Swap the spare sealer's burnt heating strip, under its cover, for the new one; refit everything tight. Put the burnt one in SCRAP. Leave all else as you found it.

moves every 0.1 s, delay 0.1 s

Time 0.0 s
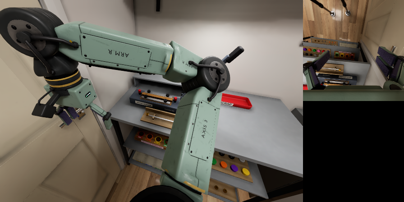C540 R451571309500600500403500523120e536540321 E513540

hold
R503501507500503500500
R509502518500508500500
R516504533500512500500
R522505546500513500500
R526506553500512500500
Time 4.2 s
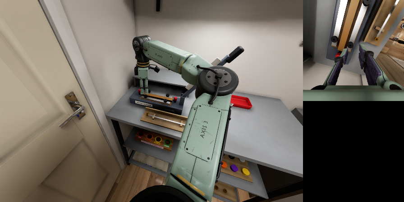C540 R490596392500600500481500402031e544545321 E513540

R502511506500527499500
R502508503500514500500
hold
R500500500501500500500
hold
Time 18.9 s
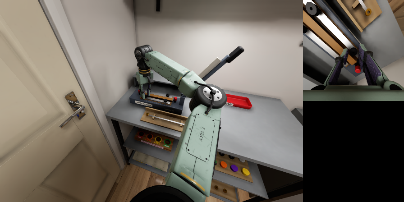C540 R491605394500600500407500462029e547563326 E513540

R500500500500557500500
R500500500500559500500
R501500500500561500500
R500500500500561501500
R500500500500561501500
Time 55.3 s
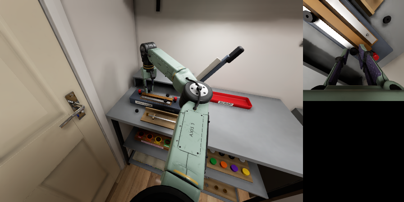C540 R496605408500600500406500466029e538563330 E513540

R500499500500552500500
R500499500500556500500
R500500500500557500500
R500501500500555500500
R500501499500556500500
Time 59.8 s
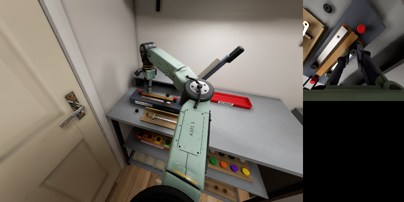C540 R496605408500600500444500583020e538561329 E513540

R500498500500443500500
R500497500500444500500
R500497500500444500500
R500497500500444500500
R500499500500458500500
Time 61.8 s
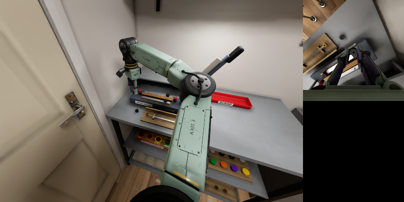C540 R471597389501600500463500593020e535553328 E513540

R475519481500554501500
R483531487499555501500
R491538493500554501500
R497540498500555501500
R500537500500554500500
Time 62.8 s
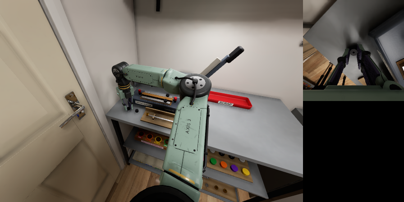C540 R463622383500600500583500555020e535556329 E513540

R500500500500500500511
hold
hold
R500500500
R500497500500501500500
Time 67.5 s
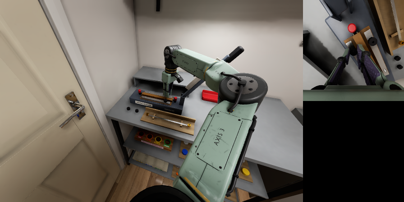C540 R527606396500600500429500429020e558548312 E513540

R500500501500444500500
R499500500500444500500
R499500500500443500500
R499500500500443500500
R499500500500444500500
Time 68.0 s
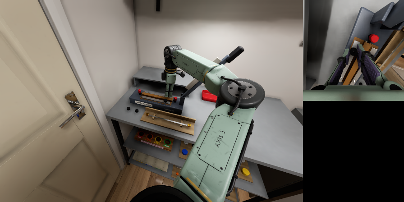C540 R527606397500600500524500403020e559553313 E513540

R499500500500444500500
R499500500500443500500
R499500500500443501500
R500500500500442501500
R500500499500443500500
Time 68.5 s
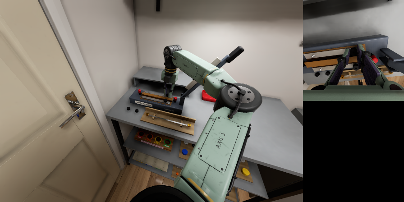C540 R526606397500600500596500472020e560557314 E513540

R500500499500444500500
R500500499500443500500
R500500499500444500500
R500500499500443500500
R500500499500444500500
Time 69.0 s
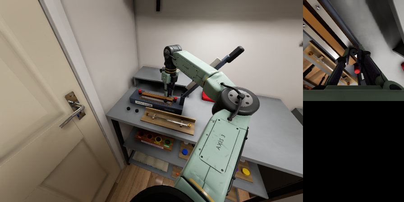C540 R526606396500600500572500569020e561560314 E513540

R500500499500444500500
R500500499500445500500
R500500500500443500500
R501500500500442500500
R501500500500443500500
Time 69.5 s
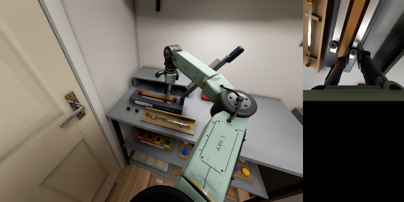C540 R526606396500600500488500599020e561562315 E513540

R501500500500443500500
R500500500500444500500
R500500500500444500500e499495500
R500500500500444500500
R501500500500444500500
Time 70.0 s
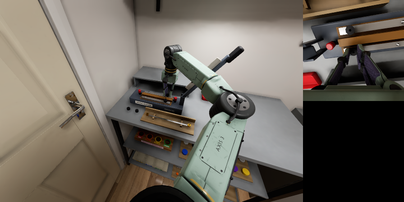C540 R527606396500600500404500529020e561563315 E513540

R500500500500456500500
R500500500500477500500
hold
hold
hold
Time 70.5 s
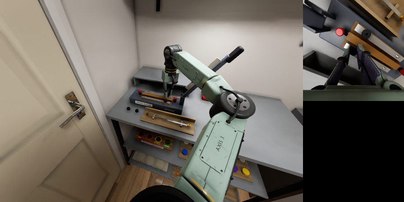C540 R527606396500600500402500479020e561564315 E513540

R500500500500500500510
R500500500500500500509
hold
R500500500
hold
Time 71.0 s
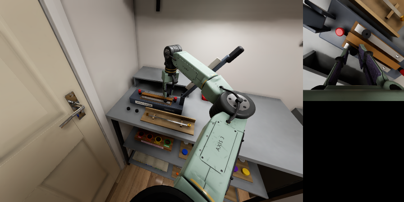C540 R527606396500600500402500479029e561564315 E513540

hold
R500500500500514500500
R500500500500537500500
R500500500500554500500
R500500500500559500500
R500500499500560500500
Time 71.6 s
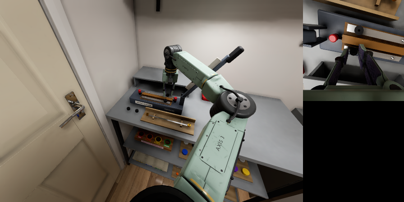C540 R527606396500600500407500536029e561562315 E513540

R500500499500560500500
R500500500500561500500
R499500500500561500500
R499500500500561500500
R500500500500561500500
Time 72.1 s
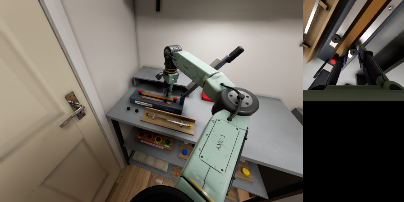C540 R526606396500600500491500600029e561559314 E513540

R500499500500561500500
R500499500500559500500
R500500500500560500500
R500500501500560500500
R499500501500560500500
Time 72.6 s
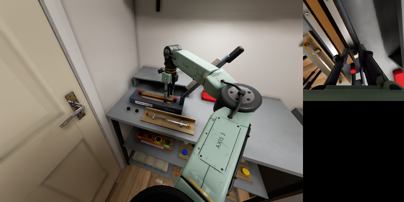C540 R526606396500600500579500561029e560556313 E513540

R499500500500560500500
R500500500501560500500
R501500500501560500500
R500500500500560500500
R500500500500559500500e499499501
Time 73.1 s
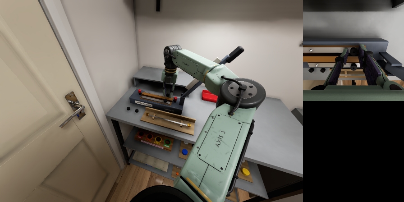C540 R526606397500600500589500455029e559551312 E513540

R500500500500561500500
R501500500500561500500e500500500
R500499500500548500500e501505502
R500500500500522500500
hold
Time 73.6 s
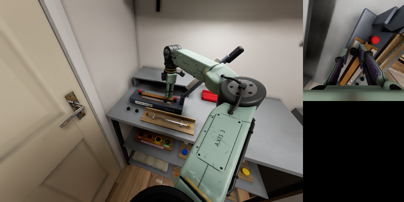C540 R526606397500600500506500400029e559551312 E513540

hold
R500500500500500500500
hold
hold
R500500500500500500485
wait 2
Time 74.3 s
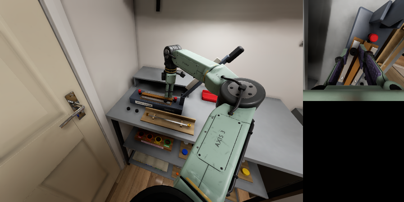C540 R527606397500600500501500400026e559551312 E513540

hold
hold
hold
R499500500500488500492
R499500500500466500500
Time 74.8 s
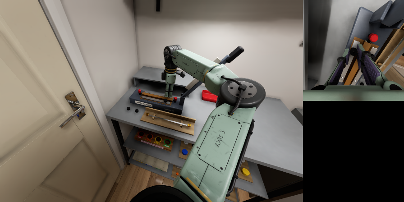C540 R527606397501600500503500400020e559551312 E513540

R499500500500450501500
R499500500500445501500
R499499500500445500500
R499499500500444500500
R499499500500444500500
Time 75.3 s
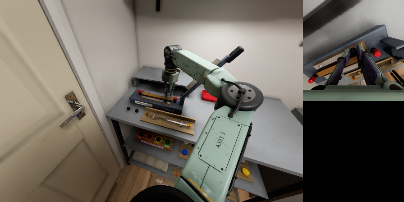C540 R526606397500600500575500433020e560555313 E513540

R500499499500445500500
R500499499500445500500
R500499499500445500500
R500499499500445500500
R500498499500444500500
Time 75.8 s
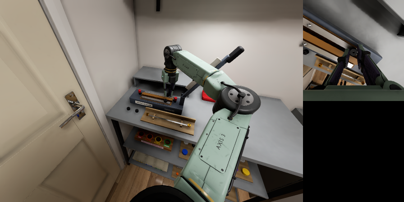C540 R526606396500600500592500539020e561559314 E513540

R500498500500444500500
R500498500500443500500
R500498500500444500500
R500498500500444500500
R500498500500445500500
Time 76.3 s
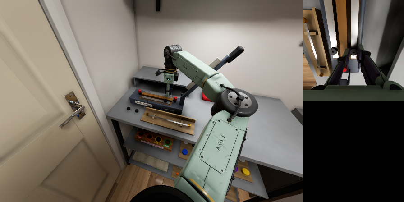C540 R526606396500600500514500599020e561562315 E513540

R501498500500443500500
R501498500500444500500
R500497500500444500500
R500497500500444500500
R500497500500444500500e499493499
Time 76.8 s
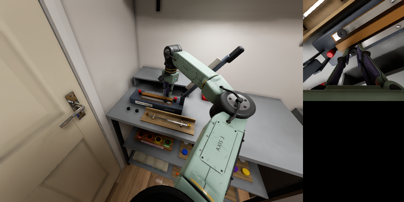C540 R526606396500600500422500563020e561564315 E513540

R500497500500444500500
R500497500500444500500
R500497500500455500500
R500497500500479500500
hold
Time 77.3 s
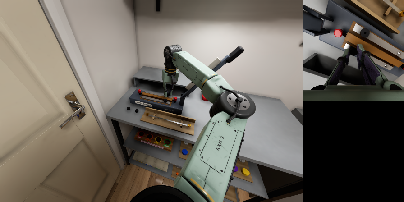C540 R527606396500600500402500478020e561563315 E513540

hold
R500499500500500500500
hold
hold
hold
R500500500
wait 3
R500500500500500500510
R500500500500500500509
hold
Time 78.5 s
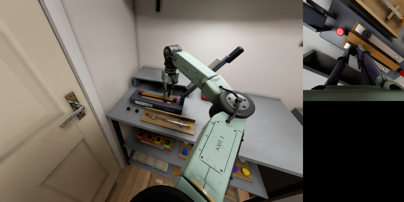C540 R527606396500600500403500477021e561563315 E513540

hold
hold
R500499500500515500500
R500498500501539500500
R500499500501555500500
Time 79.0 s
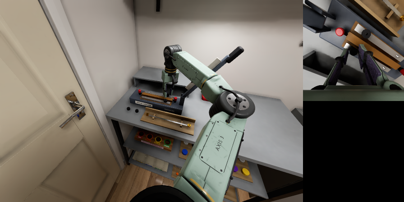C540 R527606396500600500400500493029e561563315 E513540

R500500500500560500500
R500500500500560501500
R500500500500561500500
R500500499500560500500
R499500500500560500500
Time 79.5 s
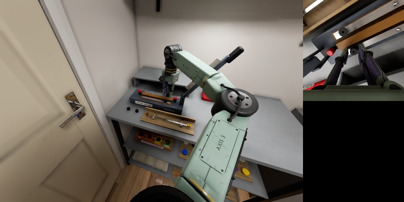C540 R527606396500600500448500586029e561560314 E513540

R500500500500561500500
R499500500500560501500
R499500500500561500500
R500500500500560500500
R500500500500560500500
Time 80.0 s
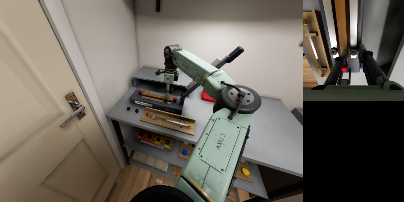C540 R526606396500600500555500584029e560556314 E513540

R500500500500561500500
R500500500500559500500
R500500500500561500500
R500500500500561500500
R500500501500561500500
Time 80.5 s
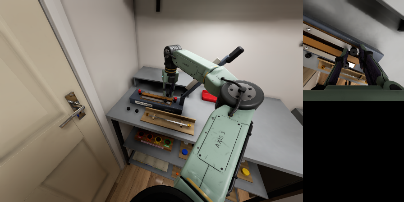C540 R526606396500600500599500487029e559551312 E513540

R500500501500560500500
R500500500500559500500e500500500
R500500500500545500500
R500500500500521500500
hold
